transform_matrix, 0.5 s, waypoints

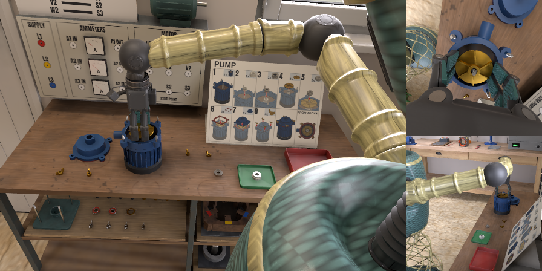R 709 116 142, 0 0 -100, 95 -30 0, 73. Base. Camera -17 257 693, 71 -35 -62, -38 -92 7
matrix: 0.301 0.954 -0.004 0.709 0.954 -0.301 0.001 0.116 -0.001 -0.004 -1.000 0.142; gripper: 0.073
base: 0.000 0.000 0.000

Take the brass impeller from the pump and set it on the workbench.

matrix: 0.301 0.953 -0.004 0.710 0.953 -0.301 0.001 0.116 -0.001 -0.004 -1.000 0.160; gripper: 0.063
